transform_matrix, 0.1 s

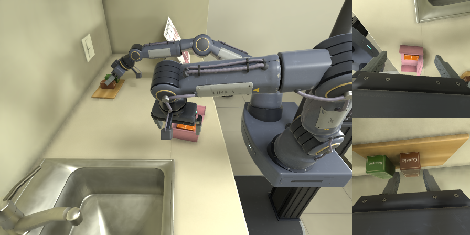R 849 -304 55, 74 -5 -67, 7 100 0, 52. L 484 197 150, -11 -41 -91, 97 -26 0, 110. Base. Camera 489 680 555, 0 -80 -61, -100 -1 0
right matrix: -0.672 0.067 0.738 0.849 0.043 0.998 -0.052 -0.304 -0.740 -0.004 -0.673 0.055; gripper: 0.052
left matrix: 0.235 0.966 -0.109 0.484 0.876 -0.259 -0.407 0.197 -0.422 0.000 -0.907 0.150; gripper: 0.110
base: 0.000 0.000 0.000

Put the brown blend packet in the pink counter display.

right matrix: -0.668 0.068 0.741 0.849 0.042 0.998 -0.053 -0.304 -0.743 -0.004 -0.669 0.047
left matrix: 0.235 0.966 -0.109 0.484 0.875 -0.260 -0.408 0.197 -0.423 0.000 -0.906 0.150
